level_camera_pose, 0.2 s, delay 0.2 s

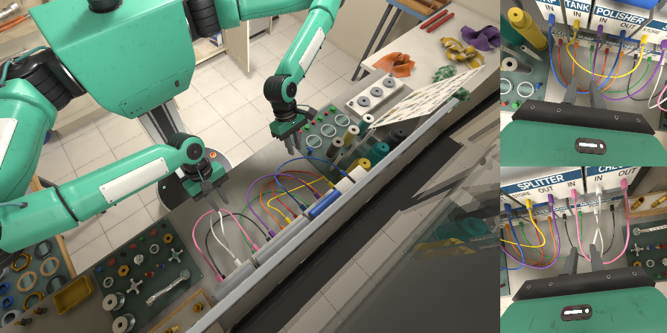R -91 650 206, 32 86 -39, -78 0 -63, 24. L 146 646 393, 31 87 -39, -78 0 -62, 24. Base. Camera 923, 0 89 45, 100 0 0
R477663301532586461422500437024 L536662348531587461422500438024 B500500500

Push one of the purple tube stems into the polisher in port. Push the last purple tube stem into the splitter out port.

R465662304531587461422499437024 L533660358531587461422500438024
